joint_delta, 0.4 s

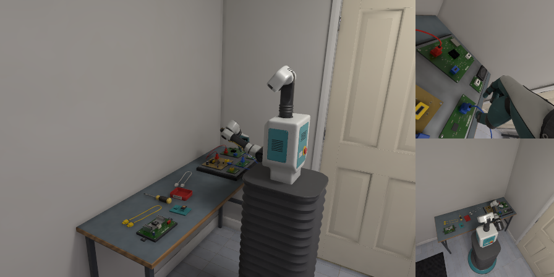R joints 32 21 78 -26 -111 65, 453 -495 144, -21 -6 -98, 0 -100 6, 21, tips 15 21 124, 15 72 125, 7 44 75, -10 40 66, -22 39 59. Torso joints 375. Base. Camera -448 1356 888, 52 -80 -31, -84 -55 1

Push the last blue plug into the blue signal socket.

R430479647454543556498t500501500i500498500m499500500r500501500l500500500 B500500500
